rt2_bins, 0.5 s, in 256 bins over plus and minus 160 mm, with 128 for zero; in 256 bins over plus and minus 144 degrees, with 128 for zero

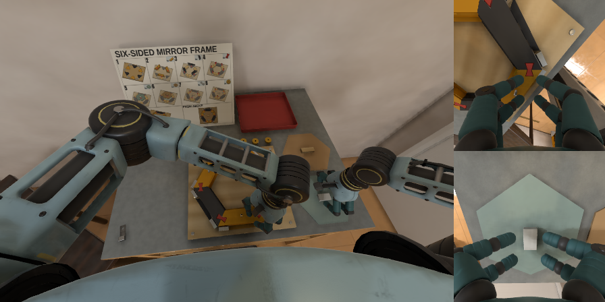R 269 -349 18, 0 0 -100, 100 1 0, 33, tips 18 -25 109, 19 25 109, -19 24 109, -19 -25 110. L 222 -106 73, -6 13 -99, -86 -51 -1, 18, tips 19 18 131, 19 -16 131, -19 -16 130, -19 16 130. Base. Head -5 58. Camera 121 -9 587, 53 -5 -85, -9 -100 0

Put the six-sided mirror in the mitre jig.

0 129 129 124 128 128 128 180 128 128 128 128 128 128 128 128 128 128 128 128 129 138 131 128 128 130 199 128 130 128 128 126 128 128 126 128 128 131 128 128 128 128 128 128
